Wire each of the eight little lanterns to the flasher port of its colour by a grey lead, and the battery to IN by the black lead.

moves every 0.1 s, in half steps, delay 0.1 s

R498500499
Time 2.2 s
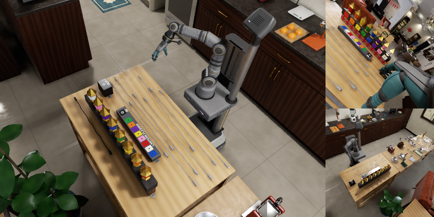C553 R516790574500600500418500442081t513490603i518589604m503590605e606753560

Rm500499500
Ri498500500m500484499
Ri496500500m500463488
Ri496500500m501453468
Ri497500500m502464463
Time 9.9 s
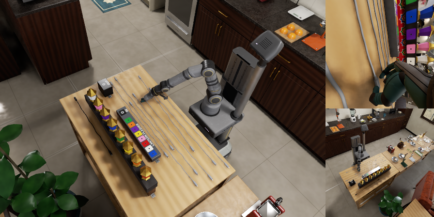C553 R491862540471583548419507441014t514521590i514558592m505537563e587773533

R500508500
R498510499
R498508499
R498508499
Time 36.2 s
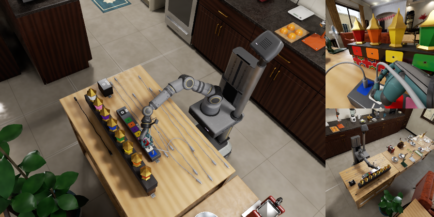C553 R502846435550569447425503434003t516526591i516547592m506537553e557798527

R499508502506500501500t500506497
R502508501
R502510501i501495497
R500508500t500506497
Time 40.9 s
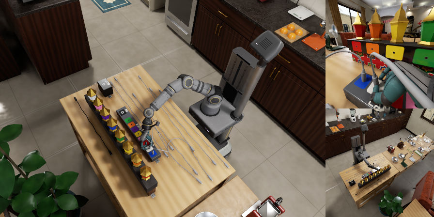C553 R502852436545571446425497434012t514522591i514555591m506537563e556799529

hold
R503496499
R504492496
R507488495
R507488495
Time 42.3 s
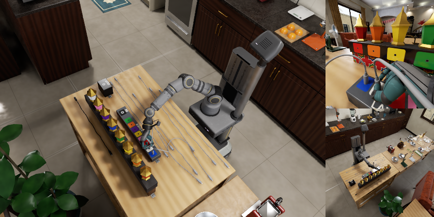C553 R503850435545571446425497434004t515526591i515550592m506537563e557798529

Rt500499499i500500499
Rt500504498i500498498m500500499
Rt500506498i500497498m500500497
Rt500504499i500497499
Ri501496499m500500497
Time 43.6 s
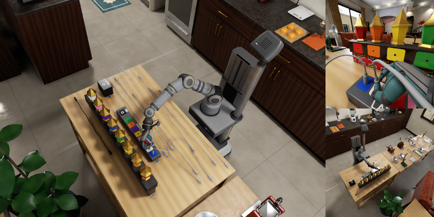C553 R503850435545571446425497434003t514526590i516548592m506537554e557798529

R500500500499500497500
R500500500497500496500
R497500501496500496500t501507497
R497500501496500496500i501493496
R497500501496500494500
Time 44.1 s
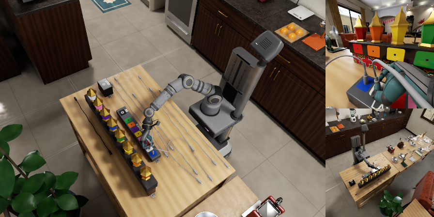C553 R503850435546570445425497434004t514526590i516548592m506538553e556799529

R497500501496500494500t501508497
R497500501496500494500
R499500502496500496500
R496500503496500496500
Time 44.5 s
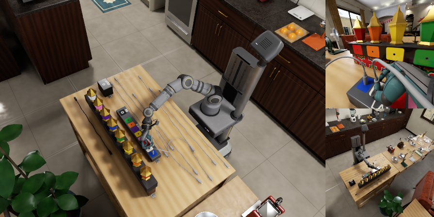C553 R502850435548566443425498434004t515527591i515548592m506538553e556800529

hold
R497500501497500496500
hold
R500500500
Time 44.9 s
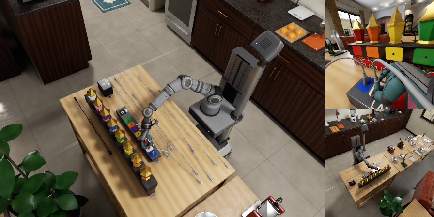C553 R502850435550564442425499434004t515527591i515547592m506538553e555801530

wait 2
Rt501510496i502490495
R499500502t501517491i503485490m500499501
R499500502499500502500t503522486i505480484
hold
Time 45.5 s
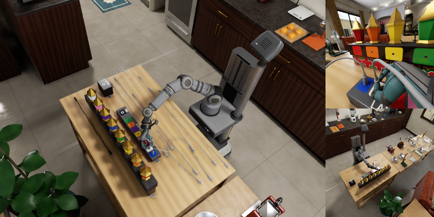C553 R502850435550564442425499434004t515527591i516547592m506538553e555801530

Rt503523485i505479483m500500499
R499504502
R499506502499500502500
R499510502t503526482i506477481
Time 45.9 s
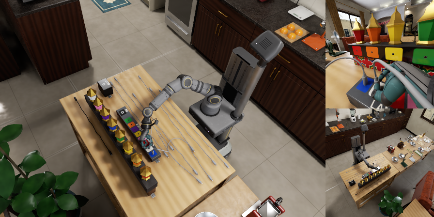C553 R502850435549564441425498434003t515527591i515547592m506537553e555801530

R500512500499500502500t503528479i506476478
R500516500t504528479
R500518500
R500520500
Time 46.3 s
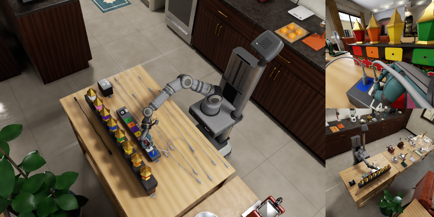C553 R502850436549564441425497434003t515527591i516547592m506537553e555801531

R501518498
hold
hold
R502510496t502526480i505477480
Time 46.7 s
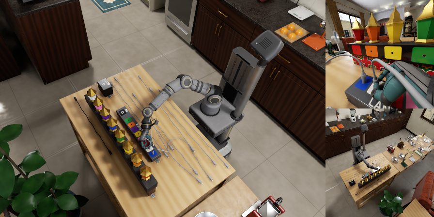C553 R502851436548564441425496434002t516527591i516547591m506537553e554802531

R502506496t501520488i504482488
Rt500507497i501493497
R504506497500500500500t500499500i500501500
R504506497
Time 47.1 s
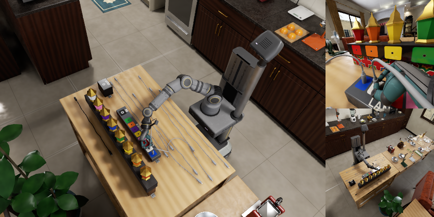C553 R502851436549564441425496434003t516527591i515547592m506537553e554802531

Rt500498500i500502500
Rt500497500i500503500
Rt500494500i499507500m500500502
Rt499492500i499511500m500499505
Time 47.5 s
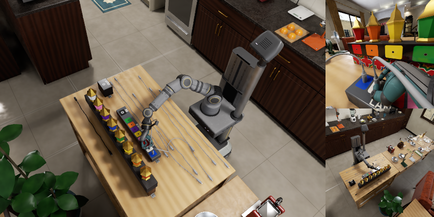C553 R502852435549564441425496434006t516525591i516550592m506537553e554802531

Rt499496500i499508500m500500505
Ri499504500m500500505
R496498503t499501499m500500505
R488496514
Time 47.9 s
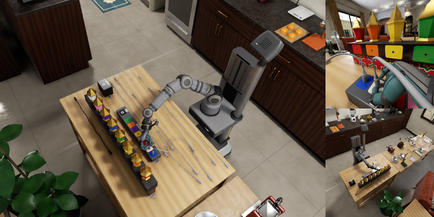C553 R502852435549564441425496434016t515520591i514558592m506537559e554802531

R478494527
R466486546m499500501
R461474557
R467444566m500500501
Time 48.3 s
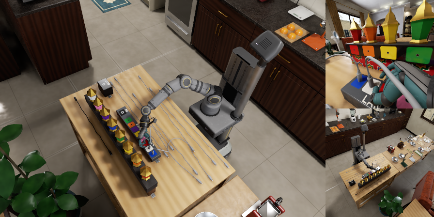C553 R499851439549564441425496434015t514520590i514558592m506537562e554802532

R479420570504500502500
R487416581511502510500
R488432592521504517500
R485460602528506525500
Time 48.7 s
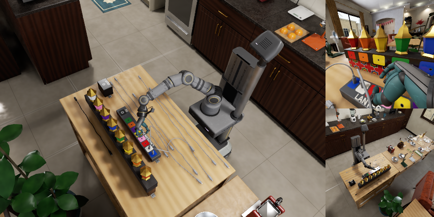C553 R494838453546568443424496435015t514520590i514558592m505537562e557798536

R483480603533506528500
R481494602536506531500
R483498598536506531500
R480500599536506531500
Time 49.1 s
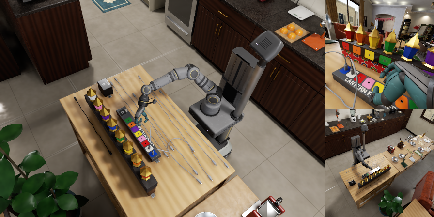C553 R491835470532584455422496437015t514520590i514558592m505537562e565788540

R483500598536506531500
R480500599538506532500
R481500598538508532500
R480500599539508530500
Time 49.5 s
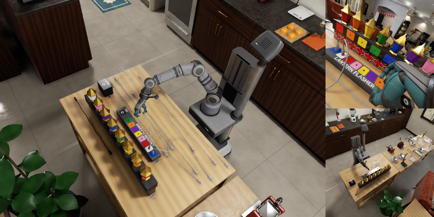C553 R488836485516594471421494439015t514520590i514558592m505537562e572782542

R481502598537508529500
R483502598536506531500
R483502598536506531500
R483502598536506531500
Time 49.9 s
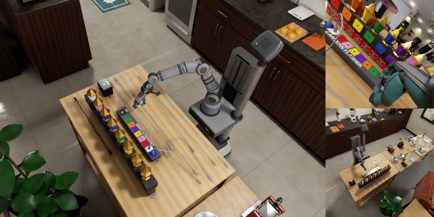C553 R484836503497600491420493441015t514520590i514558592m505537562e579778542

R481504598536508531500
R481504598536508531500
R481506598538508532500
R479508597536506531500
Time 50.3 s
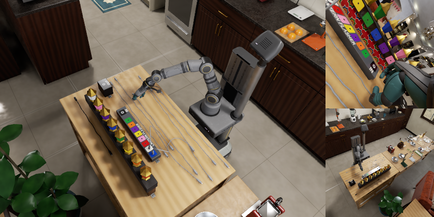C553 R480837520479597512419490442015t514520590i514558592m505537562e585775542

R480514595537506529500
R479530588535506528500
R479548579533508528500
R480570559528506525500
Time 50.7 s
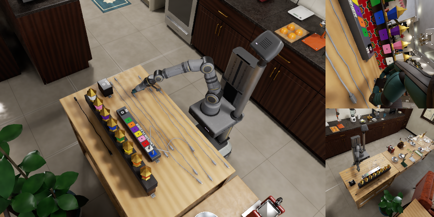C553 R475840539462585535419487443015t514520590i514558592m505537562e587774542

R481582542523504520500
R485576526517502515500
R490558515511502510500
R494534508
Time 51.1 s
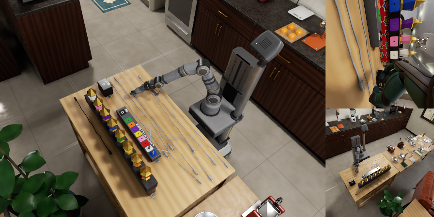C553 R472852547453575547419485443015t514520590i514558592m505537562e581776539

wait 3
R500500500
hold
hold
R496508503t500501500i500499500
R495518506502500501500i500499500
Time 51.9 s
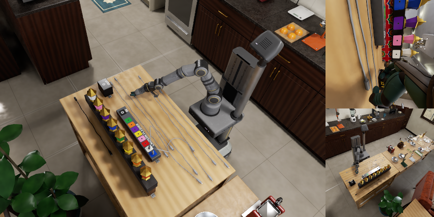C553 R472855547453574548419485443015t514520590i514558592m505537562e578778538

R494530508t500503499i501497499m500500499
R494536508t500501500i500499500m499500500
R496534504
R496526503
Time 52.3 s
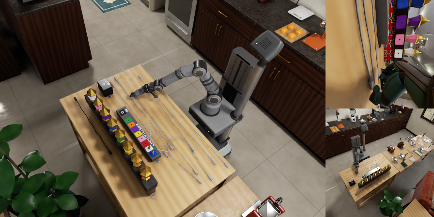C553 R471859548452573548419485443012t514522590i515556591m505537562e576779539

R497516501i500501500
hold
hold
hold
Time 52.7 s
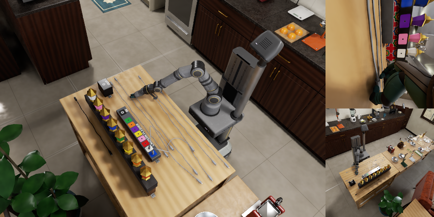C553 R470863549452573549419485443013t514522590i514557591m505537562e574781539

Rt500505500i500495500m501500500
hold
hold
R500500500i500495500
Ri500495500
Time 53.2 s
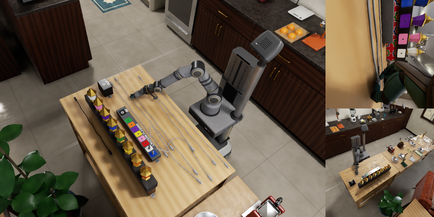C553 R470863549452573549419485443006t514526590i515553592m505537562e574781539

Rt500501500i500495500
Rt500502500i500499500
Rt500499500i500498499
Rt501503498i501496497m500500498
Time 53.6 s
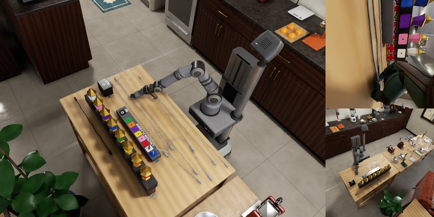C553 R470863549452573549419485443004t514527590i515549592m506537562e574781539

Rt501506497i502492496m500500497
Rt501507496
Rt501508497i501492497m500500497
Ri501492496m500500497
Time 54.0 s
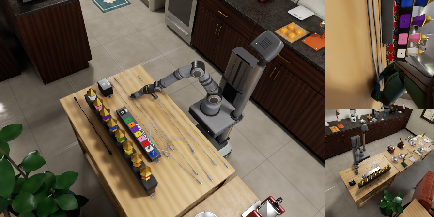C553 R470863549452573549419485443003t515527590i516548591m506537560e574781539

Ri501491496
Rm500500497
hold
hold
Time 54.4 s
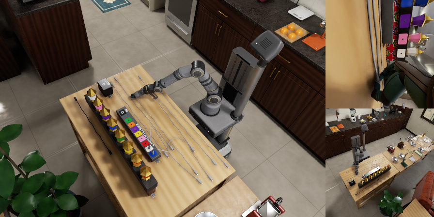C553 R471863549452573549419485443003t515527590i516548592m506537557e574781539

R500490500t501508496m500500498
R500474496499498497500
R504452484492498494500
R507432468486498488500t501509496i501491495m500501499
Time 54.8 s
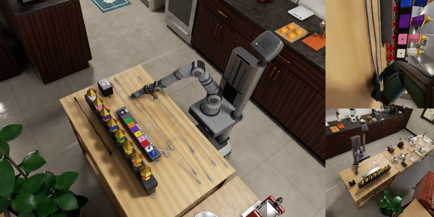C553 R471862549453574548419485443003t515527590i516548592m506537554e574780539

R512418448477498480500
R517412435472496475500
R520420423468496471500
R522438415466494470500
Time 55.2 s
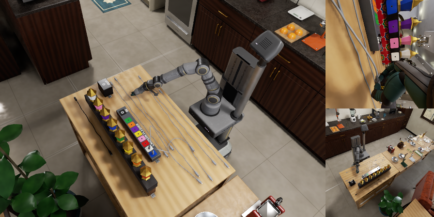C553 R473850541459583539419487443003t515527590i515548592m506538553e581776542

R522462406464494469500
R523478404464494469500
R524488402464496469500
R524492402464496469500
